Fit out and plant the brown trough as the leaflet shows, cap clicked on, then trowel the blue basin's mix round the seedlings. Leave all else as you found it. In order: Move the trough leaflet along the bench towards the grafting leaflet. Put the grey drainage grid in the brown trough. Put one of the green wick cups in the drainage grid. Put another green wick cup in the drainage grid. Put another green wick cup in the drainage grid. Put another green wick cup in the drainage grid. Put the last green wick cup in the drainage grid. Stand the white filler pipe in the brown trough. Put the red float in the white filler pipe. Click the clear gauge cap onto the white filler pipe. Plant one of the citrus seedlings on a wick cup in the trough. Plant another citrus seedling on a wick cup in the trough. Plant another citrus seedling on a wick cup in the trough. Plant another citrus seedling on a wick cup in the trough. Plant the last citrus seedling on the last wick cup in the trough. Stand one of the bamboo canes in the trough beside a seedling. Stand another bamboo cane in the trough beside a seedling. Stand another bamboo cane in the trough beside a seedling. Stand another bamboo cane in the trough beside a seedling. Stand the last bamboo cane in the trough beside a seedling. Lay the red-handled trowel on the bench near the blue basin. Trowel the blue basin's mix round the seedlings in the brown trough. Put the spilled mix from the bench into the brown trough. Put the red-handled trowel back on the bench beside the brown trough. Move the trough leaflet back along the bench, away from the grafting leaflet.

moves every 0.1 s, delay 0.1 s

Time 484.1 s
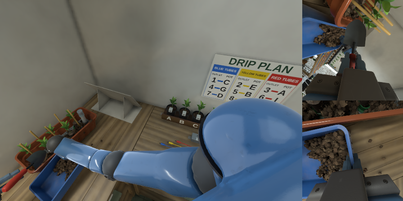C543 R387689342492596526547481586008e466621299 L349660305558520579469416544020e387627231

hold
hold
hold
hold
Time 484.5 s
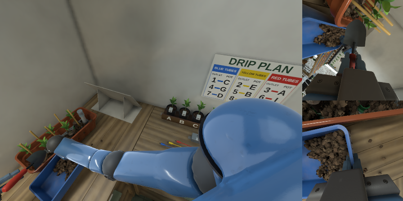C543 R387689342492596526547481586008e466621299 L349660305558520579469416544020e387627231

hold
hold
hold
hold
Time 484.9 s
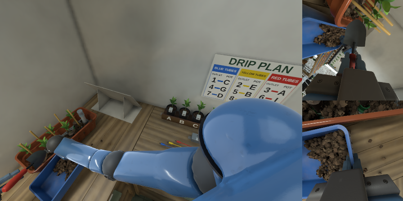C543 R387689342492596526547481586008e466621299 L349660305558520579469416544020e387627231

hold
hold
hold
hold
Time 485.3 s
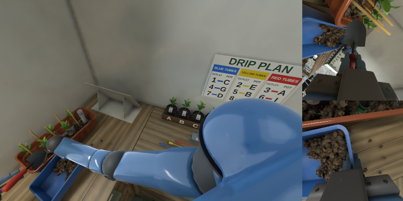C543 R387689342492596526547481586008e466621299 L349660305558520579469416544020e387627231

hold
hold
hold
hold
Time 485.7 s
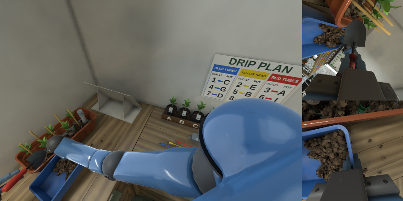C543 R387689342492596526547481586008e466621299 L349660305558520579469416544020e387627231

hold
hold
hold
hold
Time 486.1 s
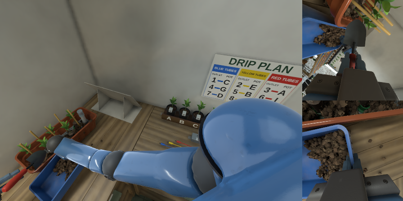C543 R387689342492596526547481586008e466621299 L349660305558520579469416544020e387627231

hold
hold
hold
hold
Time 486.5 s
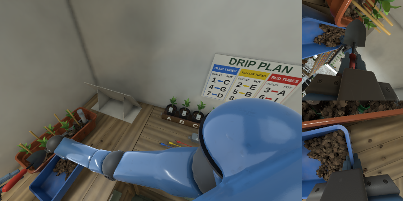C543 R387689342492596526547481586008e466621299 L349660305558520579469416544020e387627231

hold
hold
hold
hold
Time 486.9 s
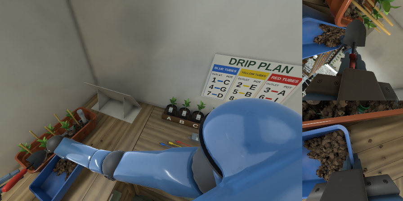C543 R387689342492596526547481586008e466621299 L349660305558520579469416544020e387627231

hold
hold
hold
hold
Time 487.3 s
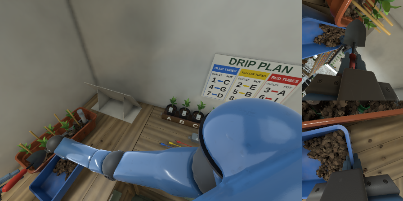C543 R387689342492596526547481586008e466621299 L349660305558520579469416544020e387627231

hold
hold
hold
hold
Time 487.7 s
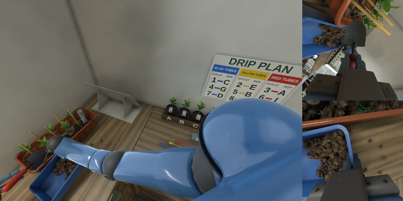C543 R387689342492596526547481586008e466621299 L349660305558520579469416544020e387627231

hold
hold
hold
hold
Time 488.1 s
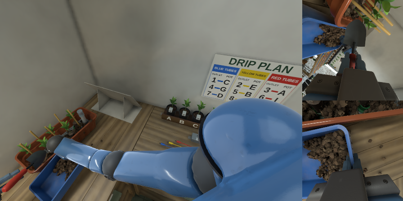C543 R387689342492596526547481586008e466621299 L349660305558520579469416544020e387627231

hold
hold
hold
hold
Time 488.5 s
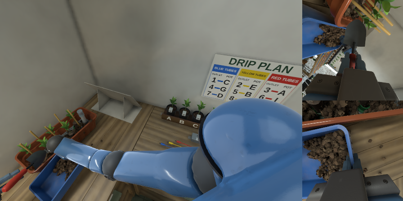C543 R387689342492596526547481586008e466621299 L349660305558520579469416544020e387627231

hold
hold
hold
hold
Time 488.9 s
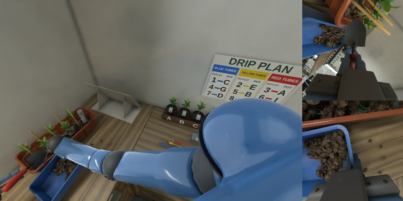C543 R387689342492596526547481586008e466621299 L349660305558520579469416544020e387627231

hold
hold
hold
hold
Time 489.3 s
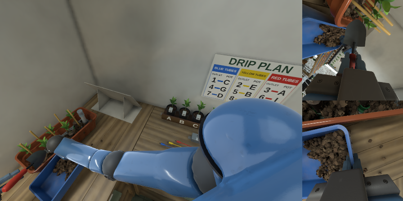C543 R387689342492596526547481586008e466621299 L349660305558520579469416544020e387627231

hold
hold
hold
L503492489497501506500
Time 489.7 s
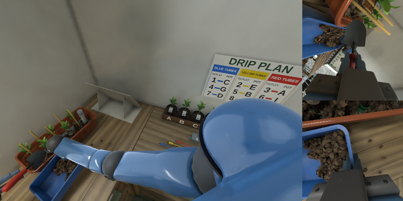C543 R387689342492596526547481586008e466621299 L349660305558520579469416544020e387627231

L504486479495502513500
L504489480495502516500
L502495485495502517500
L499499489495503517500
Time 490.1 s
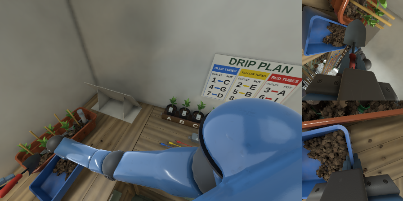C543 R387689342492596526547481586008e466621299 L350656298554537576487415551020e393634227

L497501491495503517500
L495503493495502517500
L495504495496502518500
L495505495496502518500
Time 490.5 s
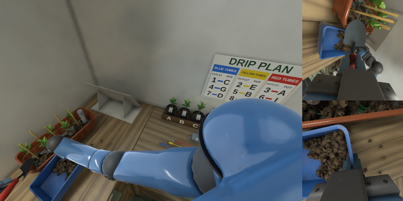C543 R387689342492596526547481586008e466621299 L348657294544556570512419557020e396636226

L494506495496502518500
L493507496496502518500
L493509496496502518500
L493511496496502518500
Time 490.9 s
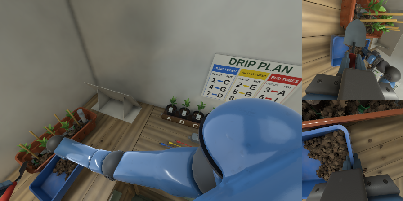C543 R387689342492596526547481586008e466621299 L345661293528571565535429561020e400639226

L493513495496502517500
L492514495495502517500
L493515495495501518500
L493517494495501518500
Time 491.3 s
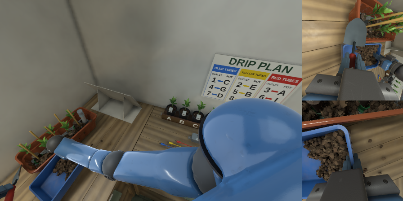C543 R387689342492596526547481586008e466621299 L341667291509580559555446564020e405642226

L492519494495502518500
L492522495495502518500
L493524495495501517500
L493527494495501517500
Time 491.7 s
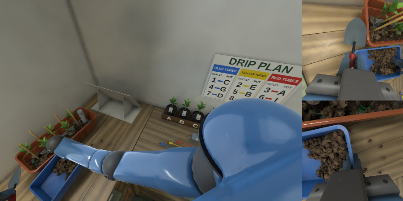C543 R387689342492596526547481586008e466621299 L337677289487584553568469566020e414646224

L493530494495502518500
L493537495495502517500
L493544496495501515500
L496542497496500511500
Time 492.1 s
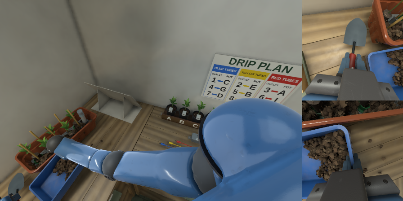C543 R387689342492596526547481586008e466621299 L333693287467582547575493565020e422650221

L499534498498500505500
L500526499500500501500
L500519499500500501516
L501510499500500500500
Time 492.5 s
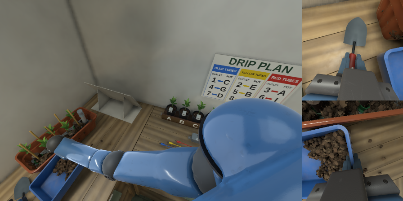C543 R387689342492596526547481586008e466621299 L332707286461580545576500565020e425650220

hold
hold
L500502500
hold
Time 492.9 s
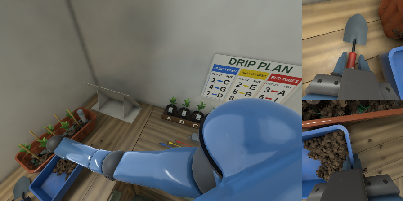C543 R387689342492596526547481586008e466621299 L332709286461580545576500565036e425650221

L501499499501500501500
L501499500505500505500
L501499500510500509500
L501500500513500511500
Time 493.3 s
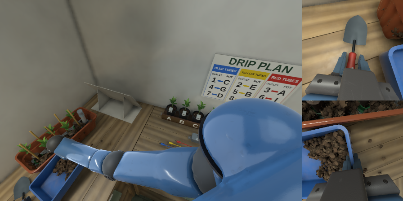C543 R387689342492596526547481586008e466621299 L332709286457576549576500565036e426651220

L500500499513500511500
L500499499508499507500
hold
hold
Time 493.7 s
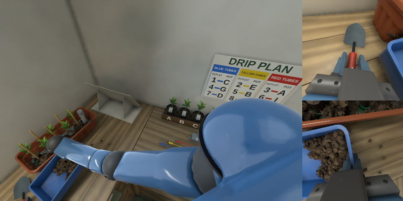C543 R387689342492596526547481586008e466621299 L332709286448562559575500566036e432653216

L501500500500500500464
hold
hold
L500499499
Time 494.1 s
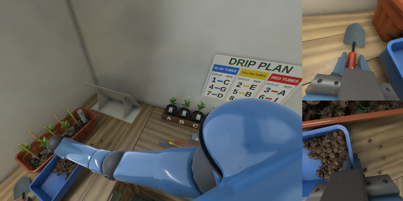C543 R387689342492596526547481586008e466621299 L333709286448562559575500566036e432653216

hold
hold
hold
hold
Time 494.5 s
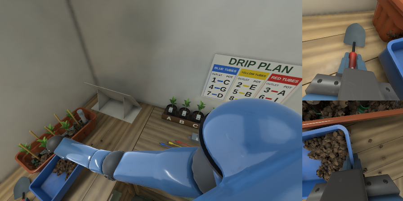C543 R387689342492596526547481586008e466621299 L332709286448562559575500566022e432653216

L500498500
L500491500
L500481500
L501476499
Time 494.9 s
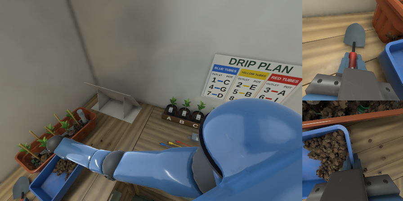C543 R387689342492596526547480586008e466621299 L333707286448562559575500566022e432653216

L501476499
L501485500
hold
L500499500
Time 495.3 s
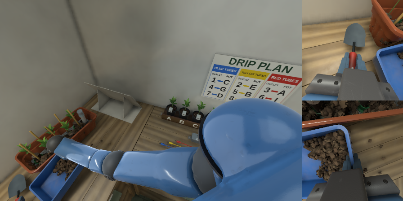C543 R387689342492596526547480586008e466621299 L333699286448562559575500566022e433653215

hold
hold
hold
hold
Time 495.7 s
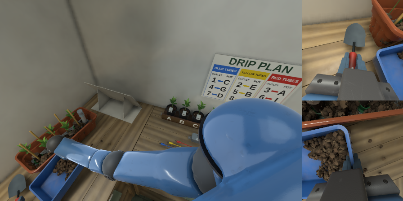C543 R387689342492596526547481586008e466621299 L333699286448562559575500566022e434653215

hold
hold
hold
hold
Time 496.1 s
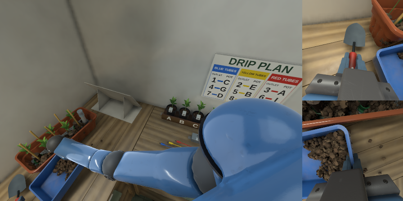C543 R387689342492596526547481586008e466621299 L332699286448562559575500566022e434653215

hold
hold
hold
hold
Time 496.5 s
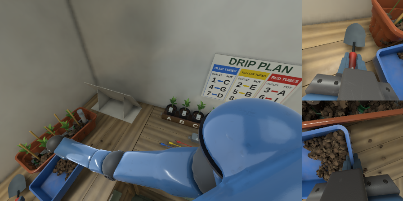C543 R387689342492596526547481586008e466621299 L332699286448562559575500566022e433653215

hold
hold
hold
hold
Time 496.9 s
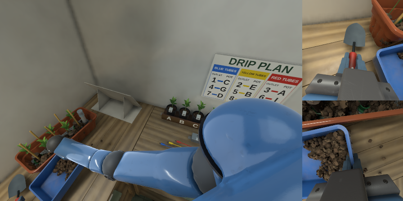C543 R387689342492596526547481586008e466621299 L333699286448562559575500566022e434653215

hold
hold
hold
hold
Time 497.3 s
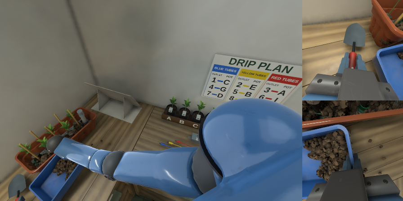C543 R387689342492596526547481586008e466621299 L332699286448562559575500566022e434653215

hold
hold
hold
hold
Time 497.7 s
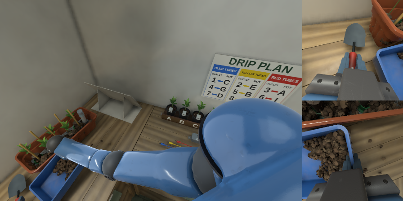C543 R387689342492596526547481586008e466621299 L332699286448562559575500566022e434653215

hold
hold
hold
L506483492500506499500
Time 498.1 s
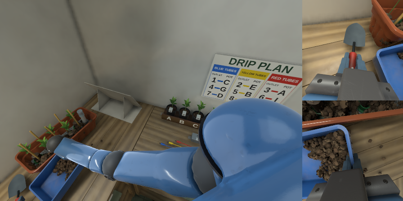C543 R387689342492596526547481586008e466621299 L332699286448562559575500566022e434653215

L511469484498512498500
L512471482497515498500
L511478484497517498500
L510481484497518498500
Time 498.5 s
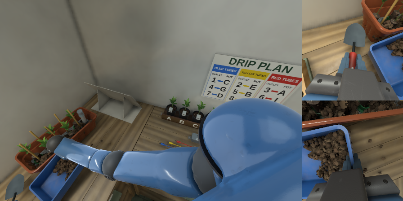C543 R387689342492596526547480586008e466621299 L337689280461565565586500551022e434653213

L510482483497518497500
L511483483497517497500
L511484483497517498500
L511485483496518497500
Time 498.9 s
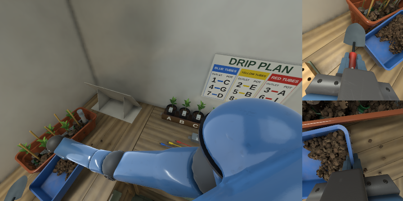C543 R387689342492596526547480586008e466621299 L341682272482570569596498527022e430652212

L511486485496518497500
L510489489496517497500
L509493495497517497500
L507497503496517497500
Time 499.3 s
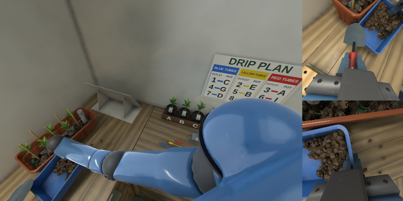C543 R387689342492596526547480586008e466621299 L345677267503574567600495501022e421650213

L505502510496517496500
L502506515496517496500
L501509518496516497500
L503512524497515498500
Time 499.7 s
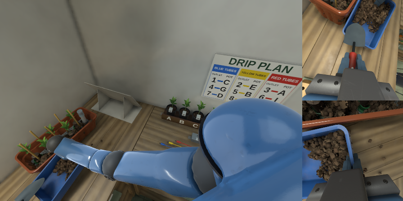C543 R387689342492596526547480586008e466621299 L347679272525577559596488475022e411646217

L506513529498513500500
L509511530501511504500
L512508529504508508500
L513506529506506509500
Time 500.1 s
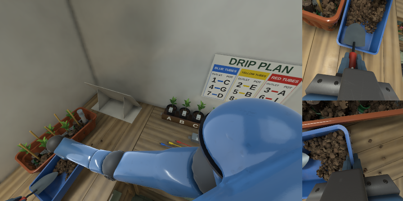C543 R387689342492596526547480586008e466621299 L350685285533578553590491457022e405642224

L514506529508505506500
L515506529509503501500
L516505529510500496500
L517503530510500495500
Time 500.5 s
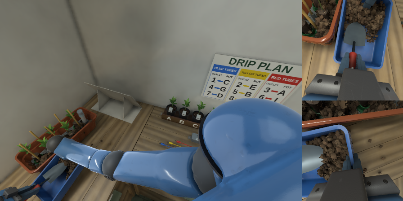C543 R387689342493596526547480586008e466621299 L356688298532573560587501451022e408643227

L516500527508500496500
L511495510506500497500
L506491492505500497500
L504488479507500496500
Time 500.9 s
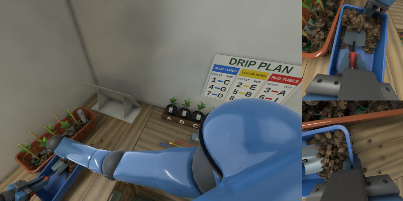C543 R387689342492596526547480586008e466621299 L362688306536564567588501452022e410644228

L502488471508500496500
L497492468506500497500
L492496469
L494498481501501499500
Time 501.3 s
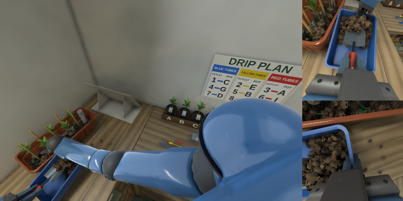C543 R387689342492596526547481586008e466621299 L361684294539556573588501452022e413646222

hold
L500499500500500500500
hold
hold
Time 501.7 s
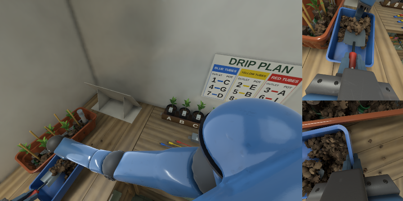C543 R387689342492596526547481586008e466621299 L360684290540556573588501452022e412646220

hold
hold
hold
hold
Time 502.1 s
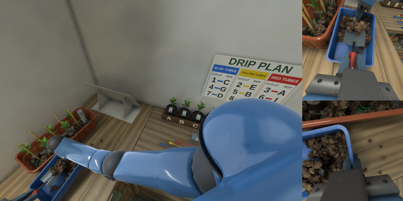C543 R387689342492596526547481586008e466621299 L360684291540556573588501452022e412646221

hold
hold
hold
hold
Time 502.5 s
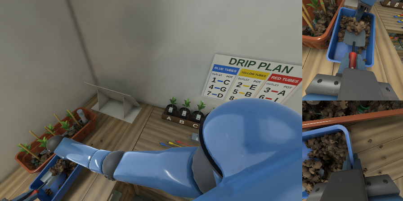C543 R387689342492596526547481586008e466621299 L360684291540556573588501452022e412646220

hold
hold
hold
L495487497500499501500
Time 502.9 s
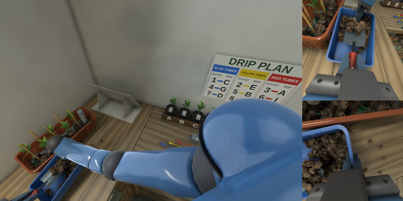C543 R387689342492596526547481586008e466621299 L360684291540556573588501452022e412646221

L488476496499496501500
L482476502499491502500
L478482511499487503500
L475490520497488498500
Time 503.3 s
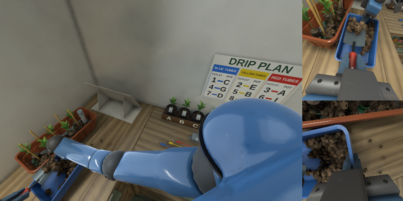C543 R387689342492596526547481586008e466621299 L353675291531558575592503461022e411646220

L473497525494492492500
L475501526492497488500
L479502523490499486500
L487499516490497486500
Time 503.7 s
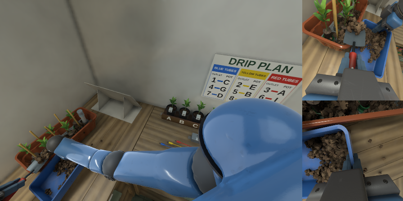C543 R387689342492596526547481586008e466621299 L342675302532562572594486470022e399638227

L496495508490495487500
L501494503490494487500
L502492502489494487500
L502493502489494488500
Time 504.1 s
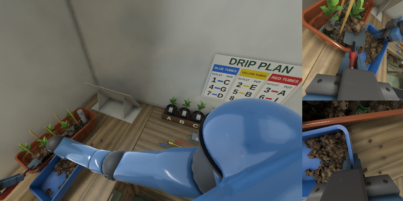C543 R387689342492596526547481586008e466621299 L340674306540565564591462481022e389628234

L502494502490494488500
L502494502490493487500
L503493502491492487500
L504492501492492487500
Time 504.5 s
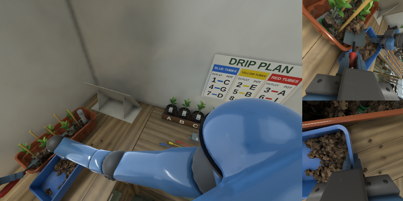C543 R387689342492596526547481586008e466621299 L341671307547567558582443498022e385622238

L504492500493492486500
L504492499494491486500
L503492498494490487500
L503493498495489487500
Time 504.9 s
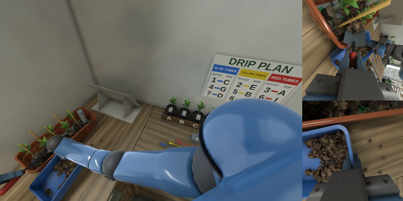C543 R387689342492596526547481586008e466621299 L342668307553563558568428516022e382618239

L504493498496489486500
L504492497497489486500
L503492497497489486500
L503493498497490486500
